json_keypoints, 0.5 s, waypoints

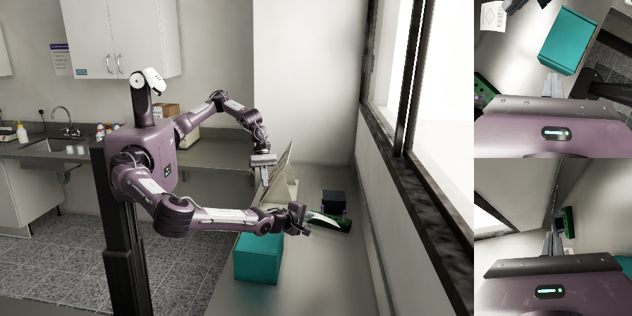R 677 -42 210, 60 74 -31, -19 -24 -95, 0. L 502 98 271, 14 -48 -87, -96 -28 0, 0. Base. Camera 590 -1149 837, -15 93 -34, 99 15 -3
{"right": {"points": [605.5, -130.6, 246.9, 679.1, -39.3, 219.5, 675.2, -44.1, 200.4]}, "left": {"points": [485.7, 156.1, 374.4, 492.6, 95.4, 270.6, 511.8, 101.0, 270.5]}, "base": [0.0, 0.0, 0.000]}

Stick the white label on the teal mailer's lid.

{"right": {"points": [445.4, -137.8, 252.3, 530.3, -57.0, 224.5, 525.9, -61.4, 205.5]}, "left": {"points": [487.5, 146.4, 369.4, 493.8, 85.7, 265.5, 513.2, 91.1, 265.5]}, "base": [0.0, -0.1, -0.001]}
